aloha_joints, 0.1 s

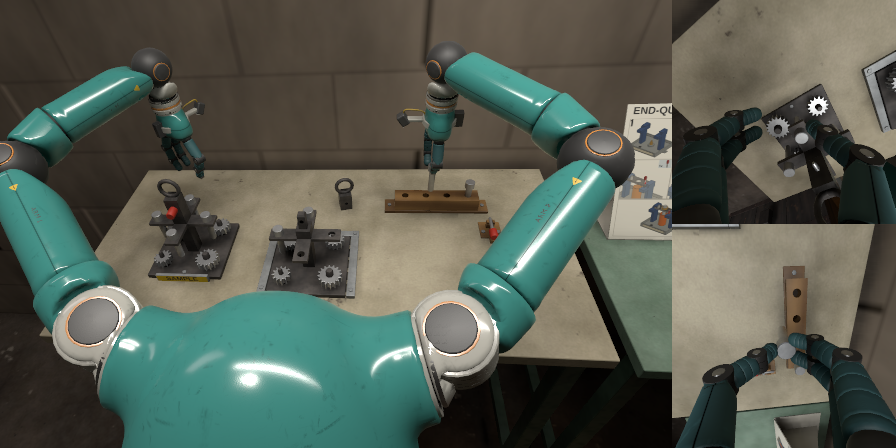R joints 130 75 -85 90 106 -94 43, 561 -258 1012, 9 0 -100, 100 0 9, 11, tips 0 -14 144, 12 13 146, -12 15 146. L joints 132 76 -88 84 -70 98 -89, 558 292 1016, 0 0 -100, -58 -81 0, 48, tips 0 33 145, 12 -32 147, -12 -32 147. Torso joints 379. Base. Camera -199 -137 1571, 71 10 -70, 7 -100 -7
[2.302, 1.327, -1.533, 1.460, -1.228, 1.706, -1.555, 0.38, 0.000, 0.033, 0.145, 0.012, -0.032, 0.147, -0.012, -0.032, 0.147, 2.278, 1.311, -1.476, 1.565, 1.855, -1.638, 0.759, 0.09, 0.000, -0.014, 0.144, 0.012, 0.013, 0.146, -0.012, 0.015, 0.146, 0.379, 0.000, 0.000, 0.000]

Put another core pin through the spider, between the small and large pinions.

[2.301, 1.328, -1.533, 1.461, -1.228, 1.705, -1.555, 0.39, 0.000, 0.033, 0.145, 0.012, -0.033, 0.147, -0.012, -0.033, 0.147, 2.314, 1.289, -1.442, 1.686, 1.891, -1.657, 0.918, 0.00, 0.000, 0.006, 0.134, 0.012, -0.004, 0.139, -0.012, -0.004, 0.138, 0.379, 0.000, 0.000, 0.000]
